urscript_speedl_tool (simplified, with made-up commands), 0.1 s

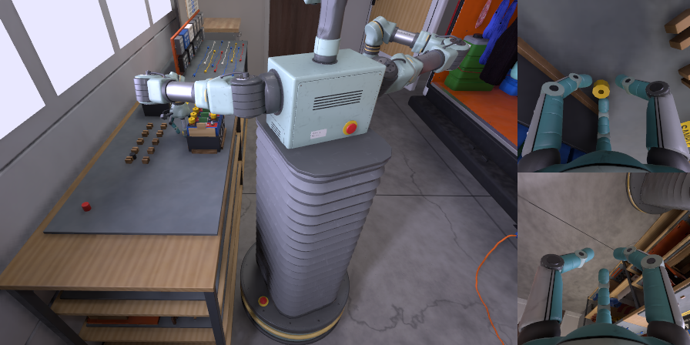R 472 497 1206, 0 100 0, -100 0 -2, 34, tips 0 -25 146, 22 12 147, -22 12 147. L -351 697 1144, 0 100 0, -99 0 14, 40, tips 0 28 146, 24 -14 147, -24 -14 147. Base. Camera 729, 1 64 77, 100 -1 0

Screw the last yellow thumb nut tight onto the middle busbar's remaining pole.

right: speedl(in_tool([0.000, 0.000, 0.000, 0.00, 0.00, 0.00]), a=5)
right: rq_move(193)
right: set_thumb([0.000, 0.000, 0.000])
right: set_index([0.000, 0.000, 0.000])
right: set_middle([0.000, 0.000, 0.000])
left: speedl(in_tool([0.000, 0.000, 0.000, 0.00, 0.00, 0.00]), a=5)
left: rq_move(186)
left: set_thumb([0.000, -0.026, 0.000])
left: set_index([-0.025, 0.014, 0.000])
left: set_middle([0.020, 0.016, 0.000])
set_base([0.000, 0.000, 0.00])
